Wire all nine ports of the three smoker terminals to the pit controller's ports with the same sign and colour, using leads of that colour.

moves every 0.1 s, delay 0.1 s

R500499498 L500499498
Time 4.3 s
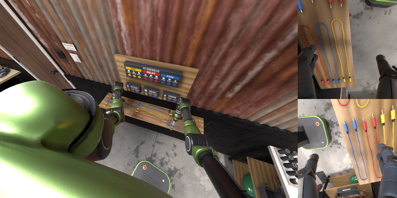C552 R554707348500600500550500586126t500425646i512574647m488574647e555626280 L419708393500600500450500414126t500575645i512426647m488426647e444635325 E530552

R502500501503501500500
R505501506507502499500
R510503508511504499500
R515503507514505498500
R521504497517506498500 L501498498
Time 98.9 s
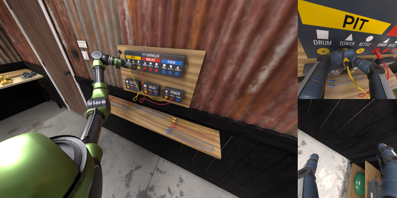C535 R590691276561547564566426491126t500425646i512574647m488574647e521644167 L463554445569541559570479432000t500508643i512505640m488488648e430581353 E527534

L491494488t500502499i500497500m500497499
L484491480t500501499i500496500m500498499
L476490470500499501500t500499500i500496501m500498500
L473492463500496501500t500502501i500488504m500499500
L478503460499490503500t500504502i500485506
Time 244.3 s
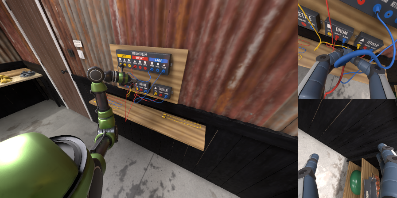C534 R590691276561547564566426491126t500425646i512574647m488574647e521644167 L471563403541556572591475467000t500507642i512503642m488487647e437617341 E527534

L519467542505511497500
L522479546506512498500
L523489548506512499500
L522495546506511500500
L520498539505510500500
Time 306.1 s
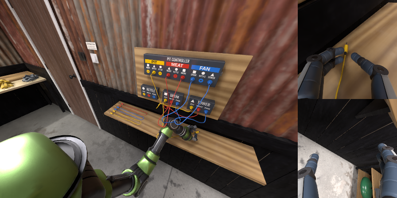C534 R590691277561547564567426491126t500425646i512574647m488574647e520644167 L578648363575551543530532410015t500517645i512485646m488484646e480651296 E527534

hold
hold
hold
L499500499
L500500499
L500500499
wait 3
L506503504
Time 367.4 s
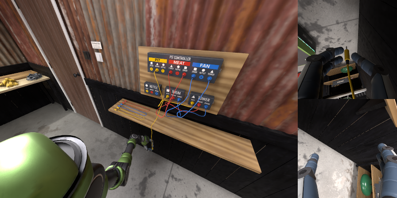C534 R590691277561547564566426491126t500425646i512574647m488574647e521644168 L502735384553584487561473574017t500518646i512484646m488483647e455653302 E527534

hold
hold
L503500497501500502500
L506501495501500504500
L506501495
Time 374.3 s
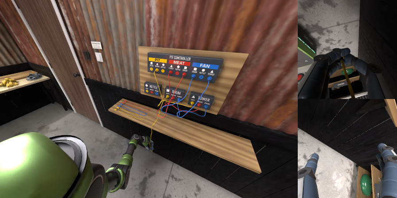C534 R590691277561547564566426491126t500425646i512574647m488574647e521644168 L504736383550586488562475574000t500501642i512498644m488499644e456654299 E527534

Lt500498499m500497501
Lt500519504m500488501
Lm500486503
Lt500518502m500486502
Lt500509501m500485502
Lm500485501
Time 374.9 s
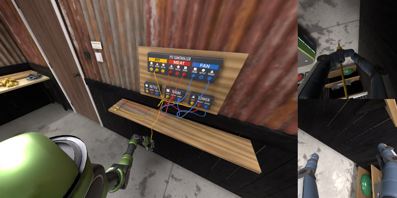C534 R590691277561547564566426491126t500425646i512574647m488574647e521644168 L504736383550586488562475574007t500520645i512507639m488485646e456654299 E527534

Lm500484501
Lm500484500
Lm500484500
Lm500487499
hold
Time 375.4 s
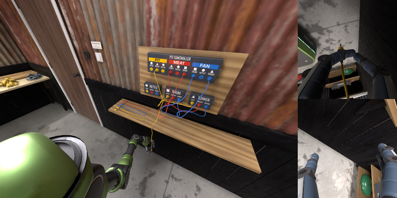C534 R590691277561547564566426491126t500425646i512574647m488574647e521644168 L504736382550586488562475574020t500522646i512508639m488462647e456654299 E527534

hold
hold
hold
L499499500
L495500502
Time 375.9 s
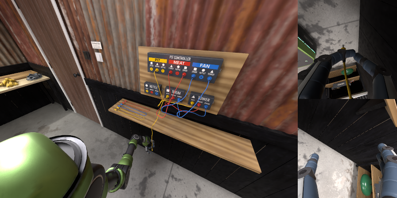C534 R590691277561547564566426491126t500425646i512574647m488574647e521644168 L504736382550586488562475574023t500522646i512508639m488456647e456654299 E527534

L492501504
L493501504
L496500502
hold
hold
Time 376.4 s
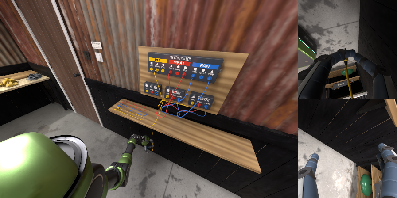C534 R590691277561547564566426491126t500425646i512574647m488574647e521644168 L501736384550586488562475574023t500522646i512508639m488456647e456653301 E527534

hold
hold
Lt500497500i500474508m500507500
Lm500512500
Li500478506m500512500
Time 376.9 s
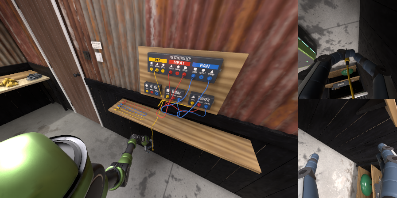C534 R590691277561547564566426491126t500425646i512574647m488574647e521644168 L501736384550586488562475574026t500521646i512497643m488459647e456653301 E527534

Lm500512500
Lm500512500
Lm500512500
Lt500498499i500501499m500500499
Lt500492497i500506498m500502499
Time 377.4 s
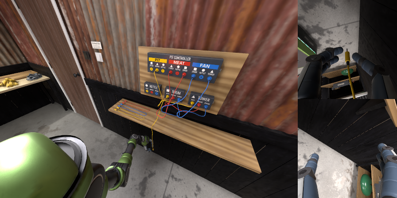C534 R590691277561547564566426491126t500425646i512574647m488574647e521644168 L501736384550586488562475574023t500519646i512482647m488477647e456653301 E527534

Lt500501500i500499500m500505500
Lt500502501
Li500497501
hold
hold
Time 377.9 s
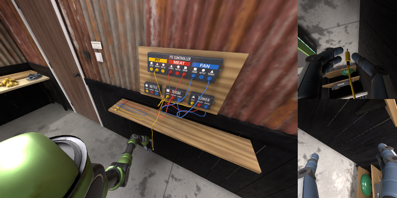C534 R590691277561547564566426491126t500425646i512574647m488574647e521644168 L501736384550586488562475574020t500519646i512482647m488481646e456653301 E527534

hold
L503501497
L507502495499500499500
L510502493
L510502494
L507501496500500499500
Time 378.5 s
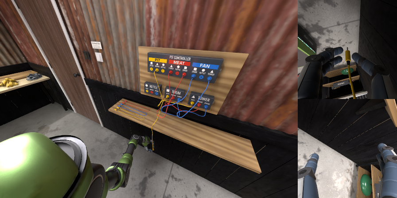C534 R590691277561547564566426491126t500425646i512574647m488574647e521644168 L504737382550585487562475574020t500519646i512482647m488482646e456653300 E527534

L503500498
hold
hold
Lt500495500i500504500m500504500
Li500505500m500505500
Lt500495500i500505500m500505500
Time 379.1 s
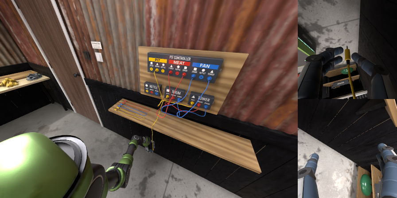C534 R590691277561547564566426491126t500425646i512574647m488574647e521644168 L505737382551585487562474574014t500515646i512485647m488484647e457653300 E527534

Lt500494500i500505500m500505500
Lt500495500i500505500m500505500
Lt500494500i500505500m500505500
Lt500500499i500505500m500500499
Lt500500499i500505500m500500499
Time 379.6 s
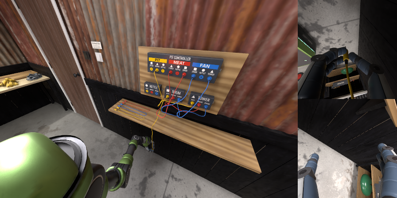C534 R590691277561547564566426491126t500425646i512574647m488574647e521644168 L505737382551585487562474574004t500511646i512491647m488488647e457653300 E527534

Lt500492497i500504498m500507498
Lt500480491i500511494m500516494
Lt500476487i500514492m500520491
Lt500480489i500510495m500522490
Lt500485492m500520491
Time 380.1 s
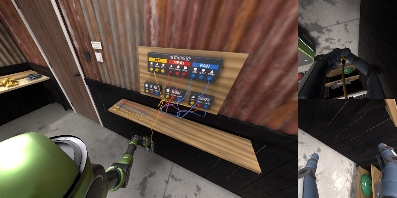C534 R590691277561547564566426491126t500425646i512574647m488574647e521644168 L505737382551585487562474574000t500505643i512499643m488487647e457653300 E527534

Lt500491496i500503498m500516493
hold
Lt500491496
hold
hold
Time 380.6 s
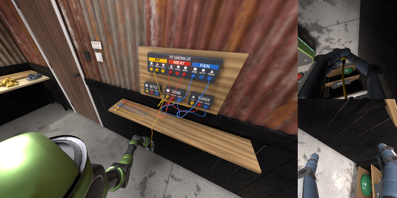C534 R590691277561547564566426491126t500425646i512574647m488574647e521644168 L505737382551585487562474574000t500506644i512498643m488487647e457653300 E527534

L489491500500500503500
L477483502501499506500
L461472504502499510500
L452465505502499513500
L445460506502498515500
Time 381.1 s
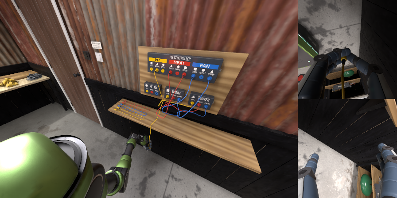C534 R590691277561547564566426491126t500425646i512574647m488574647e521644168 L496731383544589489563478574000t500506644i512498643m488487647e455655296 E527534

L444459506501498515500t500488494i500506497m500519491
L443459506501498516500t500485492i500508496m500522489
L443459507501498516500t500482490i500510495m500524488
L444458507502498516500t500480489i500512494m500526487
L445456508503499516500t500478487i500513493m500528485
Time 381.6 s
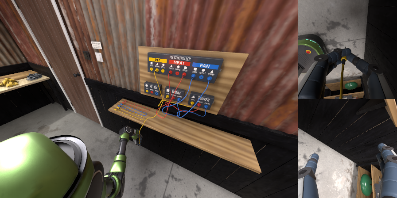C534 R590691277561547564566426491126t500425646i512574647m488574647e521644168 L469713386521597493564492576000t500505644i512500643m488488647e451657291 E527534

L448453508505500516500t500477486i500514492m500529484
L451450510506501516500t500476484m500522488
L456447511507502516500m500515492
L459445512509502516500
L463443512510503516500t500479486
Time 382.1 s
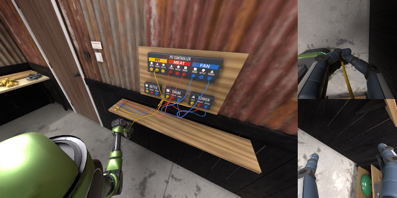C534 R590691277561547564566426491126t500425646i512574647m488574647e521644168 L448691391498600502566500575000t500501642i512500643m488498643e448656294 E527534

L464441513511504516500
L466440514511504516500
L466440514512504516500i500515492
L468440514512504516500
L469439513513505515500
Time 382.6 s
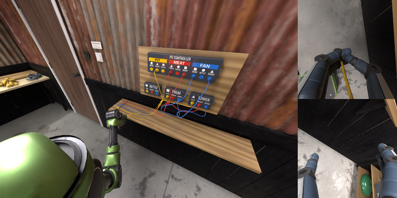C534 R590691277561547564566426491126t500425646i512574647m488574647e521644168 L432666398476595520570503571000t500500641i512500643m488498643e446654299 E527534

L472438514514506514500
L474437514515507513500
L478436514517508511500
L482435514518510510500
L485435513519511508500
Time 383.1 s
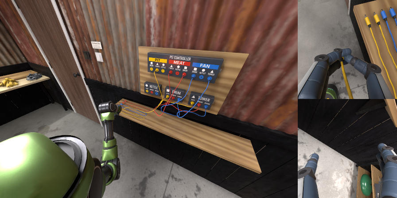C534 R590691277561547564566426491126t500425646i512574647m488574647e521644168 L421639405463582544577501564000t500500641i512500643m488498643e443650306 E527534

L487436513519512508500
L487436513519512507500
L488437514519512507500
L488436514520511507500
L489437514520511508500
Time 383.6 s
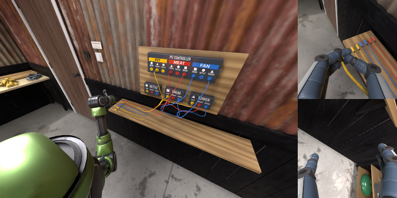C534 R590691277561547564566426491126t500425646i512574647m488574647e521644168 L415611412465562571587494548000t500500641i512500643m488498643e436645313 E527534

L494437512519512507500
L500438510517514507500
L514441506514517506500
L528446502510520505500
L544454496504522503500
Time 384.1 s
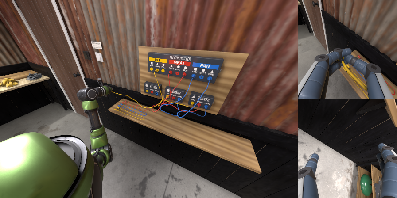C534 R591691277561547564566426491126t500425646i512574647m488574647e521644168 L418586417478540589596493526000t500499641i512500643m488499643e430638321 E527534

L554462492500523502500
L560468490497523502500m500515492
L563471489496523502500
L563472488495523502500
L564472488495523502500
